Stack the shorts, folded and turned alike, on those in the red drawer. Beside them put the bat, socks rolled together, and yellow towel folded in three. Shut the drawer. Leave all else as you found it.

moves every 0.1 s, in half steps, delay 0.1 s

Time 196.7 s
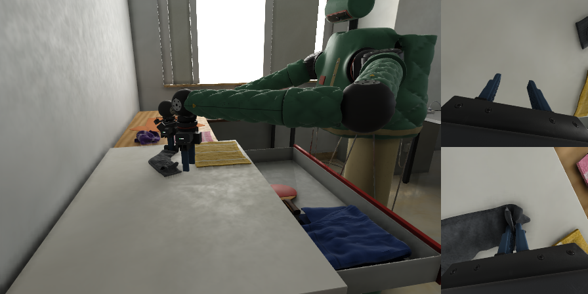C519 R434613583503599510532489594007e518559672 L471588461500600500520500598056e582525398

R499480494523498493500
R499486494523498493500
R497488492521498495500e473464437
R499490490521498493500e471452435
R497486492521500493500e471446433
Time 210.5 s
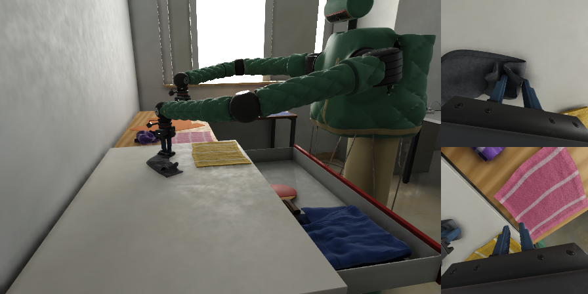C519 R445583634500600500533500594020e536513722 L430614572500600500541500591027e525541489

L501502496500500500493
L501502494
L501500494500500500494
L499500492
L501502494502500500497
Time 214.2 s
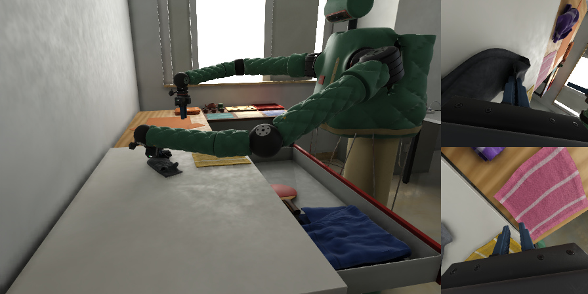C519 R445583634500600500533500594020e537513722 L425609555507562578506422562003e540567468

hold
hold
hold
L502496498
hold
L503496494502494498500
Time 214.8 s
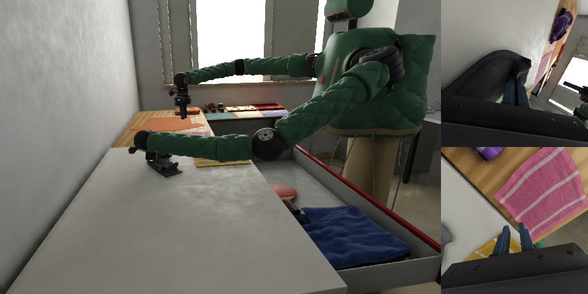C519 R445583634500600500533500594020e537513722 L424610554506558581504419558003e542570468

L503498490502488498500
L502498488502486500500
L502496488500486500500e503502494
L503496490500486500500
L502498488500486500500
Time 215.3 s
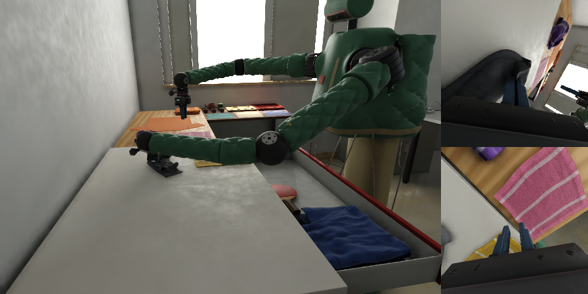C519 R445583634500600500533500594020e537513722 L424611552499558582499418558003e544572463

hold
L503496496502496500500
hold
hold
L502496498500500500514
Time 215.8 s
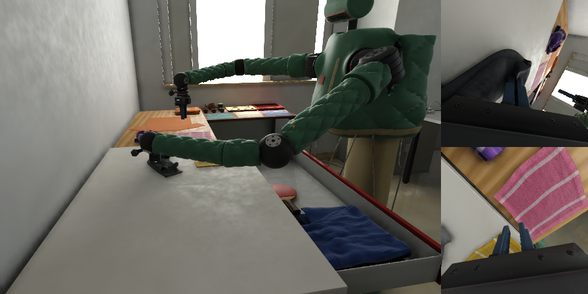C519 R445583634501600500533500594020e537513722 L424611551494557582495418557003e547573459

hold
hold
hold
hold
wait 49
L504492486
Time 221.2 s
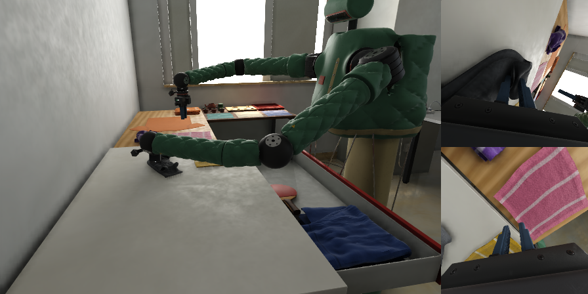C519 R445583634500600500533500594020e537513722 L424611551494557582495418557017e547573459

L505488477498500502507
L504478472492500501500
L503468478484500498514
L502464486476500499500
L503472492470500498507
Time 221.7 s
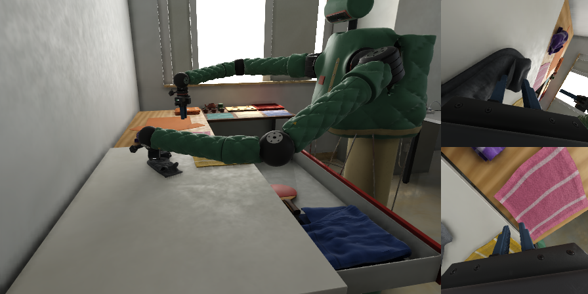C519 R445583634500600500533500594020e537513722 L425606546494564577494423564031e546569456

L503476494468500497500
L503480494466500497500e465442521
L503488494468502497500
L502488498468502497500
L505494505468504497500
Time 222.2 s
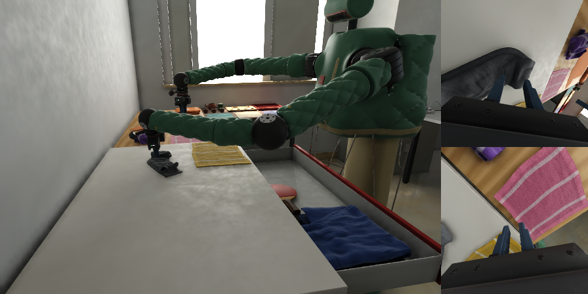C519 R445583634500600500533500594020e537513722 L425602545496584555493445583038e540555455

L505492511466506499500
L504494515466508499500
L503494519467508501500
L503496523467510501500
L503496525468510499500e465464576
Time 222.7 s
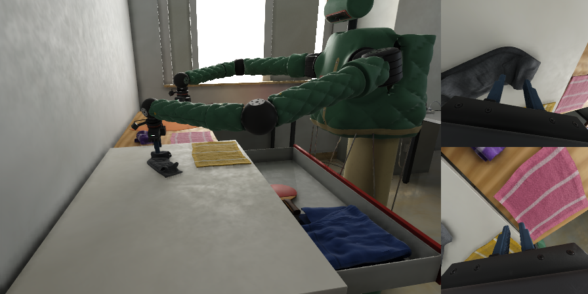C519 R445583634501600500533500594020e537513722 L425602549499596528499472596038e533544463

L504494529468512499500e464466584
L504496529470512500500e470472583
L503496525476510501500
L501494518484508502500
L503494508492504501500
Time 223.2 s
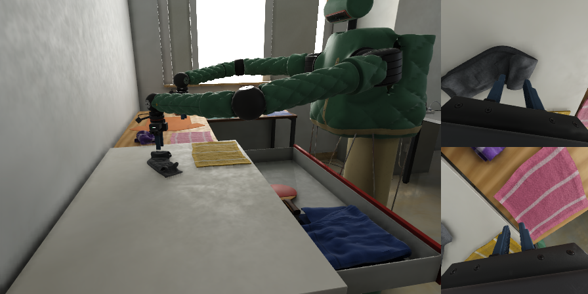C519 R445583634501600500533500594020e537513722 L425601556500600502508498600038e527535477

L504498501
hold
hold
hold
hold
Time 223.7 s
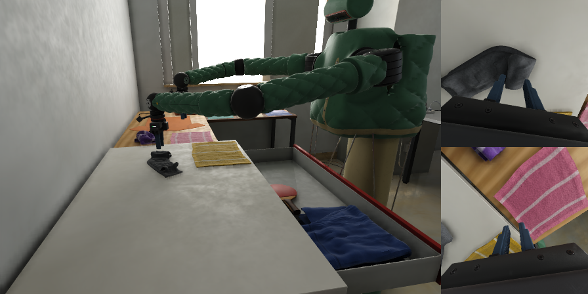C519 R445583634500600500533500594020e536513722 L425601557500600499509500600038e526534479

hold
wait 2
L502502502500502500500
L501510506500506500503
L503520510500510500500
L502526512500512500500
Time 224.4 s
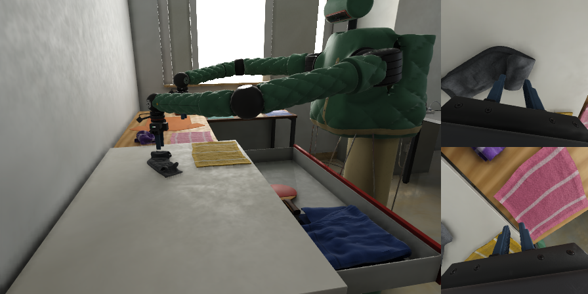C519 R445583634500600500533500594020e537513722 L425603558501600499511500599038e526535480

L500526514500512500500
L498526512500512500500
L501520510500510500500
L503514508500506502500
L502506502500504502500
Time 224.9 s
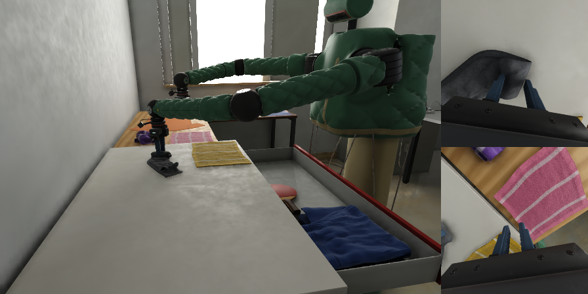C519 R445583634501600500533500594020e537513722 L424610561501600499522501598041e525539485

L502500498
hold
hold
hold
L502500498
L502502498
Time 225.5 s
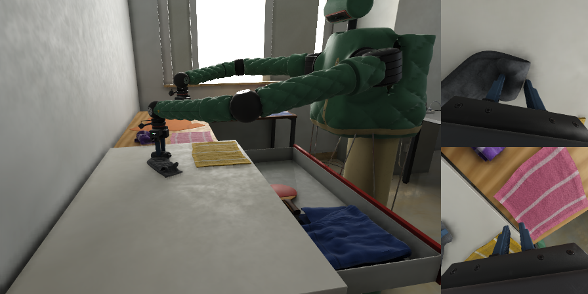C519 R445583634500600500533500594020e537513722 L424612562500600499523501597041e525539486

L504502499
L504500499
L502502498
L502502498
L502502498
